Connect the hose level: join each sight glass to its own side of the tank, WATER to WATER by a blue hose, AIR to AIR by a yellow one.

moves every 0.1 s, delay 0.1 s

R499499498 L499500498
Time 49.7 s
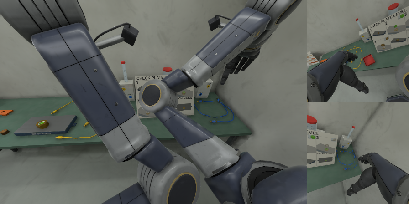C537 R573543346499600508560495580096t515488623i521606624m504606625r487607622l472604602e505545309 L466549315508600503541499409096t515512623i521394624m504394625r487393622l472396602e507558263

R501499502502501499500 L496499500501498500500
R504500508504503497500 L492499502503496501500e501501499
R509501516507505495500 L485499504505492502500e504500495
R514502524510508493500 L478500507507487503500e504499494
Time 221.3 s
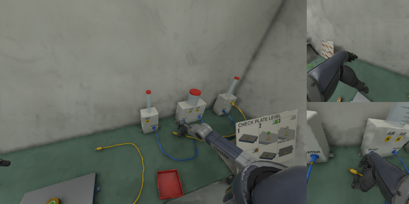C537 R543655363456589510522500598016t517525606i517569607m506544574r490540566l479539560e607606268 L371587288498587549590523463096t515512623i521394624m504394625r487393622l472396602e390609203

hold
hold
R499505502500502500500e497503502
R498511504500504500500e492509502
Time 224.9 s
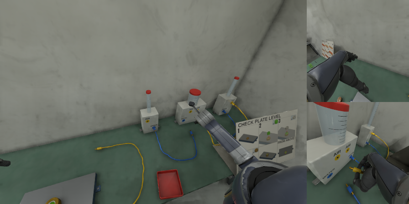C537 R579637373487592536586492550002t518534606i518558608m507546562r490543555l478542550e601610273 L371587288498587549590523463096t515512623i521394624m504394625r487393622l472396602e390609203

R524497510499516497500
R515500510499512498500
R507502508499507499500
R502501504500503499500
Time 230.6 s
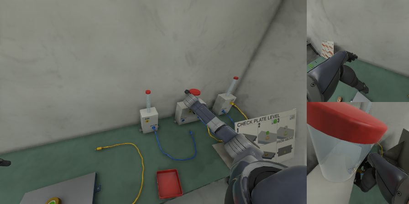C537 R583637394504595530597490521001t515535605i519558607m507545563r490544556l478542551e588600302 L370587289498587549590523463096t515512623i521394624m504394625r487393622l472396602e390609204

R496499503
R499499501
R498499501
hold
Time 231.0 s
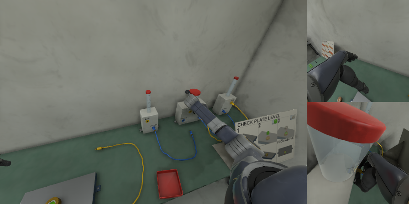C537 R584637393503595531597490522001t516535605i519557607m507545563r490544556l478542551e589601301 L370587289498587549590523463096t515512623i521394624m504394625r487393622l472396602e390609203

R497499502
hold
R497499501
R498499499
R499499496t503516491i503484490
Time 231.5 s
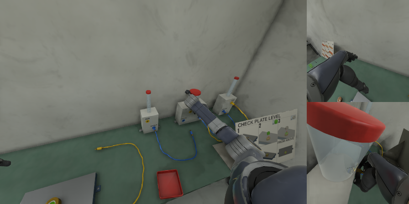C537 R584637393503595531597490522001t516535605i519557607m507545563r490544556l478542551e589601300 L370587289498587549590523463096t515512623i521394624m504394625r487393622l472396602e390609203

R499499497t501506497i501494497
R499499500t499499500i500501500
R499499500t499498500i500501500
Rt500496500i500502500
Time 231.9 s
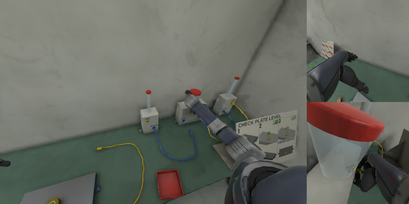C537 R584637392503595531597489523003t516534606i519560608m507545563r490544556l478542551e590601299 L371587288498587549590523463096t515512623i521394624m504394625r487393622l472396602e390609203

Rt500495501i500502499
R500498499t500491501i499509499m500499505r500498504l501498502
R500491495t500494501i498510499m500499506r500499504l500499503e504496500
R499483489501501500500i499506500m500500506r500499504l501498506e508495497
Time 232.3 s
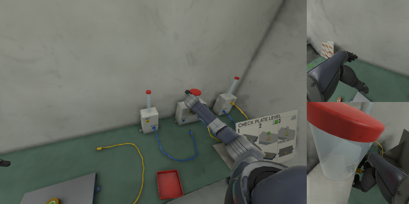C537 R583637392503595531597490523014t516526607i518566607m507544566r490542558l479541552e589601299 L371587288498587549590523463096t515512623i521394624m504394625r487393622l472396602e390609202

R496474478502502502500m500500506r500500504l500499504
R492472467503503503500i500499500m500500505r500500502
R485490461505505504500i500499500r500500502l500500502
R479513460506506505500r500500502e499525478
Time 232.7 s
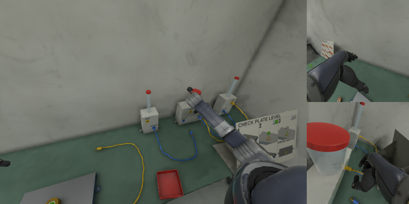C537 R581627384502594534598491520017t516524607i517570607m507544573r490542562l478539557e594601296 L371587288498587549590523463096t515512623i521394624m504394625r487393622l472396602e390609203

R478530465506506505500m500500501e494528476
R480540471505506505500r500499501l501500501e490530474
R483545476504505504500r500499501e488528474
R487545482504504503500e488524476
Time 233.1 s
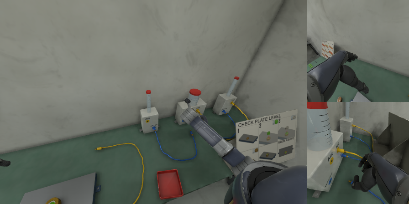C537 R572638369498591542599497511017t516524607i517569607m507544574r490542564l478539559e592613285 L371587288498587549590523463096t515512623i521394624m504394625r487393622l472396602e390609203

R492536489503503502500r500499501l500500501e490516483
R497524494
R500512498
hold
